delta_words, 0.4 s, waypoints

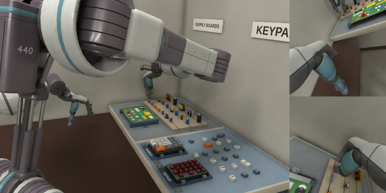R 30 459 1411, -1 100 -1, -27 0 96, 8, tips 22 38 153, 23 78 155, 9 54 93. L -332 542 1228, 1 100 5, -57 5 -82, 119, tips 21 14 152, 30 -130 154, 6 -130 154. Base. Camera 528, 1 32 95, 100 -2 0

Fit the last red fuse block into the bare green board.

R right 4 down 12 away 7 tipaway 0 open 1t499500500i500500500m500500500 L right 0 tipaway 0i500500500m500500500 B499500500
